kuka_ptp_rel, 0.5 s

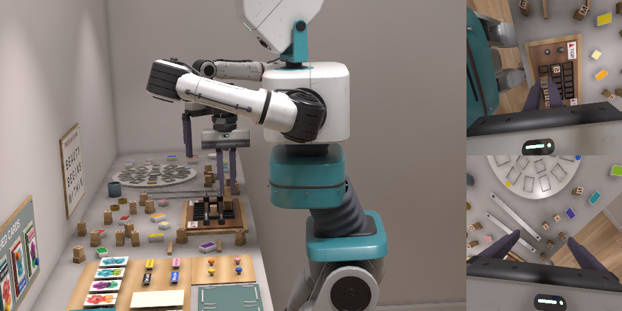R joints 104 82 -95 119 96 -97 -95, 360 -381 944, 0 0 -100, -74 -67 0, 128. L joints 108 4 -99 119 -78 75 30, 258 -34 912, 0 0 -100, 99 14 0, 17. Torso joints 327. Base. Camera 24 1797 1422, 11 -97 -22, -99 -11 -4

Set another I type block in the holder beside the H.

L: PTP_REL {A1 -2.72, A2 -1.11, A3 -3.72, A4 -0.16, A5 -4.32, A6 -2.44, A7 1.06}
L: GRIP(11.5)
